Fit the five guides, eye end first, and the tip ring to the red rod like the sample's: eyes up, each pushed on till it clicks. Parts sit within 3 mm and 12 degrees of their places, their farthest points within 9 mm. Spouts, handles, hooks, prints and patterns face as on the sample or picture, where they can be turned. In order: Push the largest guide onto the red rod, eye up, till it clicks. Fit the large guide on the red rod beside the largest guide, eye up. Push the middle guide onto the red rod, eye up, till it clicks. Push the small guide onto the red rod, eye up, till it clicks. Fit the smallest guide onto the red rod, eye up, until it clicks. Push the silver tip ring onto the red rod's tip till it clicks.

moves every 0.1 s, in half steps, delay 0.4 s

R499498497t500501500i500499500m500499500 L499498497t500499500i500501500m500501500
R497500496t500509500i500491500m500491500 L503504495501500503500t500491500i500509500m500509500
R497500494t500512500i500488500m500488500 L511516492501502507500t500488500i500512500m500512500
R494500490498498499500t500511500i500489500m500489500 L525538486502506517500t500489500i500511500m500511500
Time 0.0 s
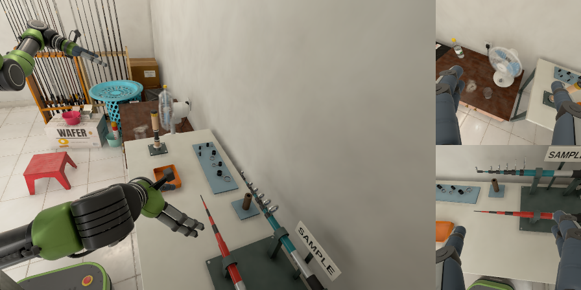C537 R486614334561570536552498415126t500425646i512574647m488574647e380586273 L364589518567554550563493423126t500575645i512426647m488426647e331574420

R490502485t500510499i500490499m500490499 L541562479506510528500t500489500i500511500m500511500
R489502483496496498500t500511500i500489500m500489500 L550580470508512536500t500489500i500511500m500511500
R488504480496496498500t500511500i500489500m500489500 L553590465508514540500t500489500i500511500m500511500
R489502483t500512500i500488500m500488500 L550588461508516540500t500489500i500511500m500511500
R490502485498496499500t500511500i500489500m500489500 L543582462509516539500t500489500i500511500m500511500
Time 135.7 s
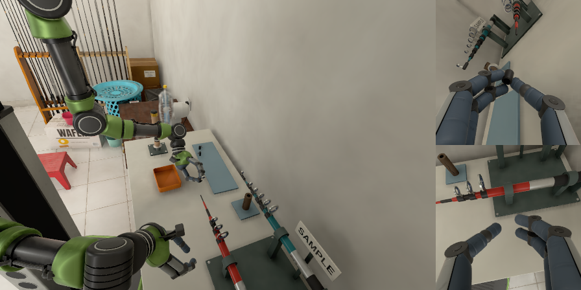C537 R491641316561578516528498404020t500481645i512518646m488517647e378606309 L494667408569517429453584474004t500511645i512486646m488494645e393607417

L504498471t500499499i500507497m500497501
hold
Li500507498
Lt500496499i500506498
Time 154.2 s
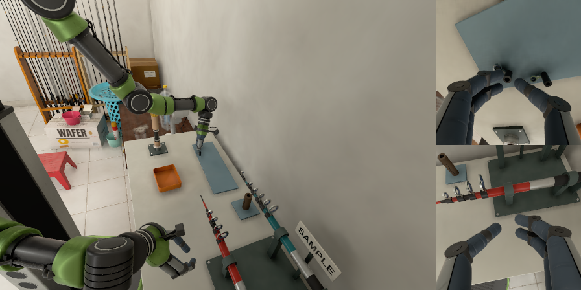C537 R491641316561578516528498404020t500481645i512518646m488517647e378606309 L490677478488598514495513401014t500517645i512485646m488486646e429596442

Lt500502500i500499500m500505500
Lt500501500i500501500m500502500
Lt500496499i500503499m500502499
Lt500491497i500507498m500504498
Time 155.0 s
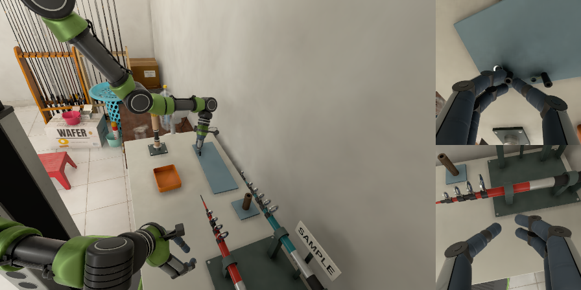C537 R491641316561578516528498404020t500481645i512518646m488517647e378606309 L490678478488598514494513401004t500513645i512489647m488494646e429595442

Lt500499500i500506498m500497501
Li500503499m500499501
Lt500499500i500501500m500501500
Lt500500499i500498500m500500499
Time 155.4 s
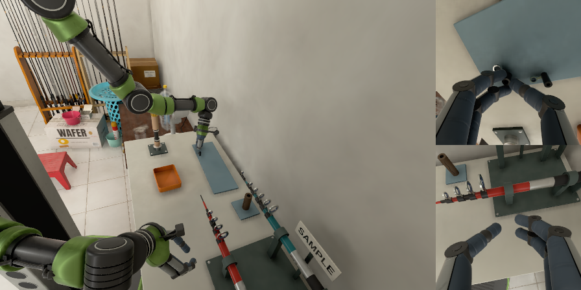C537 R491641316561578516528498404020t500481645i512518646m488517647e378606309 L490678478488598514494513401000t500509644i512489647m488499644e429595442

Lt500502499i500497499m500498499
Lt500503500i500496500m500496500
Lt500506500i500496500m500490501
Lt500504501m500490502
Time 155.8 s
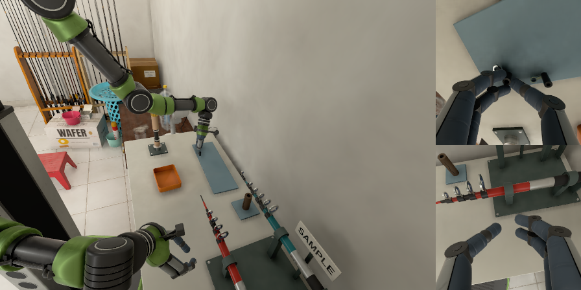C537 R491641316561578516528498404020t500481645i512518646m488517647e378606309 L490678478488598514494513401001t500511645i512488647m488497645e429595442

Lt500503501i500499500m500491502
Lt500502501m500494502
hold
hold
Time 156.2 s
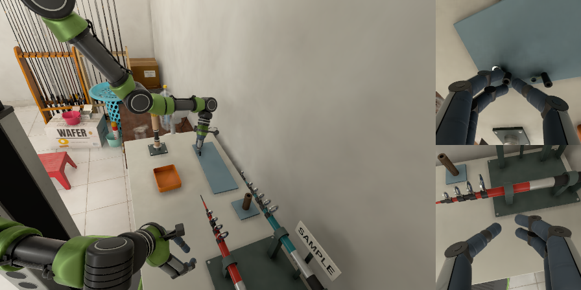C537 R491641316561578516528498404020t500481645i512518646m488517647e378606309 L490678478488598514494513401010t500515644i512484647m488492644e429595442

hold
Lm500499500
hold
L498498499500506500500
L497496501500514500500
L496496500500520500500
L496496500500522500500
L496498500500518500500t500495500i500506500m500505500
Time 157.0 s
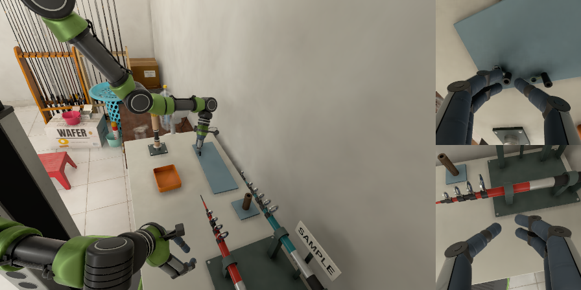C537 R491641316561578516528498404020t500481645i512518646m488517647e378606309 L490678478488598514494513401017t500517645i512483647m488484647e429595442

L496500500
L498502499t500495500m500505500
L498502499500500500500t500495500i500506500m500505500
Lt500497500i500501500m500505500
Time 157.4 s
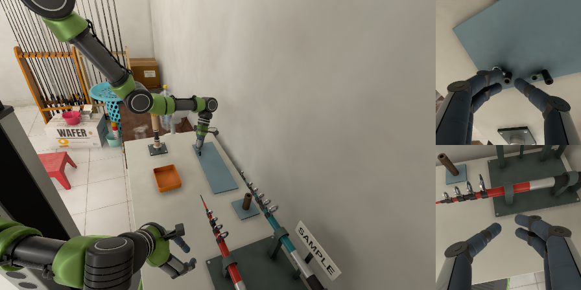C537 R491641316561578516528498404020t500481645i512518646m488517647e378606309 L489678478489598515486513402017t500517645i512483647m488484647e429595442

Lt500500499m500505500
Lt500501500m500505500
Lt500496499i500505498m500501499
Lt500492497i500508497m500503498
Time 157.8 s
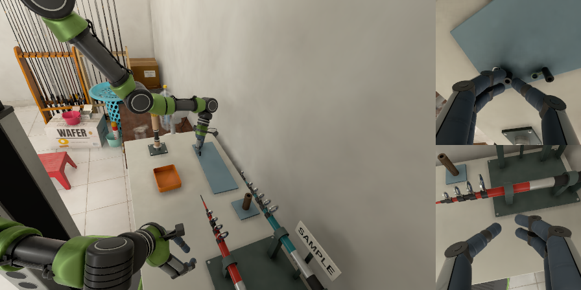C537 R491641316561578516528498404020t500481645i512518646m488517647e378606309 L489678479490598515481513403007t500512646i512488647m488489647e429595442

Lt500488495i500510496m500505497
Lt500489495i500511496
Lt500492497i500510497m500503499
Li500510496
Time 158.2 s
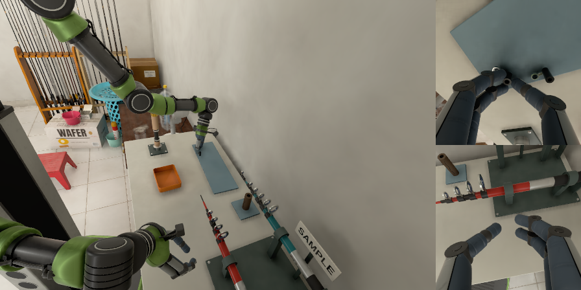C537 R491641316561578516528498404020t500481645i512518646m488517647e378606309 L489678479490598515482513403004t500512646i512488647m488494647e429595442

Lt500494498
Lt500495498i500508497
Lt500498499i500503499
Lt500501500i500499500m500499500
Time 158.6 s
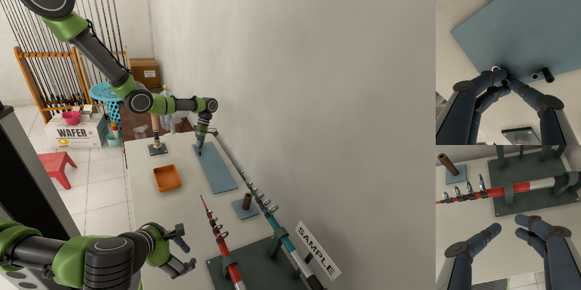C537 R491641316561578516528498404020t500481645i512518646m488517647e378606309 L489678479490598515482513403000t500508644i512489647m488498644e429595442

Lt500502500i500497500m500497500
Lt500503500i500496500m500496500
Lt500504499i500496500m500495500
Lt500505500i500495500m500490502
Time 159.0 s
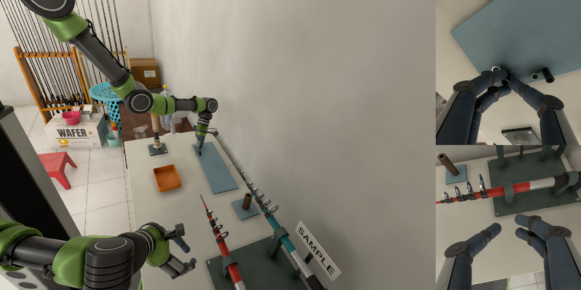C537 R491641316561578516528498404020t500481645i512518646m488517647e378606309 L489678479490598515482513403000t500509645i512489647m488498644e429595442

Lt500505500m500490502
hold
Li500500499m500495501
Lt500501501m500497501
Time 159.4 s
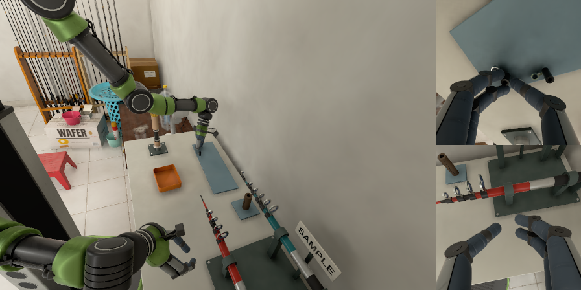C537 R491641316561578516528498404020t500481645i512518646m488517647e378606309 L489678479490598515482513403005t500512645i512485647m488495644e429595442

Li500501500
hold
Li500501500
hold
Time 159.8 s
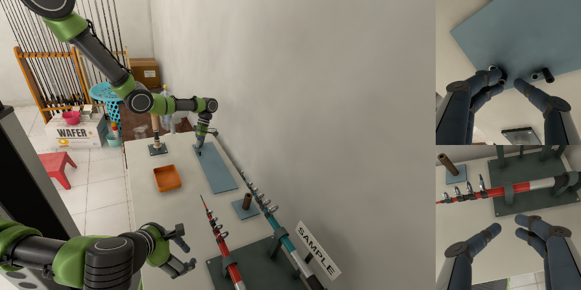C537 R491641316561578516528498404020t500481645i512518646m488517647e378606309 L489678479490598515482513403016t500517645i512482647m488486646e429595442

L496496503501508498500
L494494503501516498500
L493494505501520498500
L494496503500516500500t500495500i500504500m500504500
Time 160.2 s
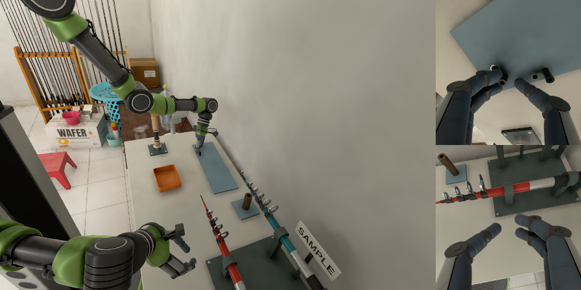C537 R491641316561578516528498404020t500481645i512518646m488517647e378606309 L489678479490598515482513403017t500518646i512483647m488484647e429595442

Lt500494500i500505500m500505500
L497502501t500494500m500505500
Lt500494500i500505500m500505500
Lt500494500i500505500m500505500
